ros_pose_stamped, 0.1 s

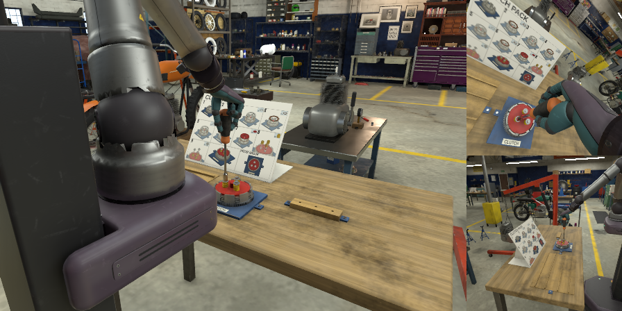R 491 187 239, -1 1 -100, 100 -9 -1, 22, tips 15 26 124, 23 63 125, 6 64 125, -10 42 56, -22 42 51. Base. Camera -222 -419 489, 73 59 -34, 63 -78 0
pose: {position: {x: 0.4915, y: 0.1867, z: 0.2392}, orientation: {x: -0.739, y: -0.673, z: 0.001, w: 0.006}}
gripper: {position: 0.0220}
thumb: {thumb_x: 0.0148, thumb_y: 0.0264, thumb_z: 0.1241}
index: {index_x: 0.0233, index_y: 0.0631, index_z: 0.1250}
middle: {middle_x: 0.0064, middle_y: 0.0638, middle_z: 0.1251}
ring: {ring_x: -0.0097, ring_y: 0.0424, ring_z: 0.0559}
little: {little_x: -0.0218, little_y: 0.0417, little_z: 0.0509}
base: {forward: 0.0000, left: 0.0000, turn_left: 0.000}

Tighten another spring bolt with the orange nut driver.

pose: {position: {x: 0.4919, y: 0.1856, z: 0.2386}, orientation: {x: -0.890, y: -0.456, z: 0.003, w: 0.001}}
gripper: {position: 0.0072}
thumb: {thumb_x: 0.0163, thumb_y: 0.0428, thumb_z: 0.1198}
index: {index_x: 0.0221, index_y: 0.0564, index_z: 0.1228}
middle: {middle_x: 0.0063, middle_y: 0.0551, middle_z: 0.1223}
ring: {ring_x: -0.0099, ring_y: 0.0423, ring_z: 0.0562}
little: {little_x: -0.0214, little_y: 0.0416, little_z: 0.0513}
base: {forward: 0.0000, left: 0.0001, turn_left: 0.000}
